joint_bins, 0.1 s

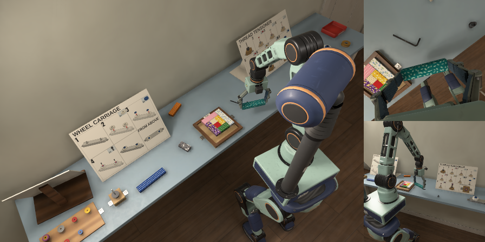R joints -4 15 -11 128 3 37 5, 395 -42 93, 0 -1 -100, -25 -97 1, 127. Torso joints 335. Base. Camera -335 613 1217, 58 -19 -79, -44 -89 -10

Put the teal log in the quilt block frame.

119 125 134 132 125 126 132 223 128 128 128 128
